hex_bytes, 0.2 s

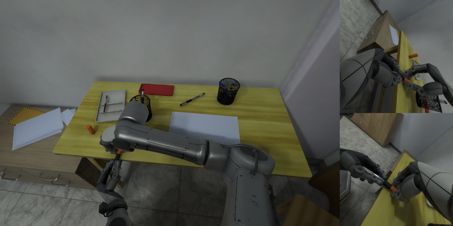R -241 612 309, 0 100 1, -100 0 6, 9, tips 16 33 134, 25 59 135, 6 58 134, -11 54 131. L -245 619 254, 15 0 99, 88 -45 -14, 5, tips 17 -39 134, 26 -59 136, 7 -61 135, -11 -44 69. Base. Camera 627, -4 78 62, 100 6 0

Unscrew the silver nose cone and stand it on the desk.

800800800800800800FFA8008008008008008008008008008008008008017FC7FE7FE8043C9FFF8028128028008008008008008008007FF7DE800800800
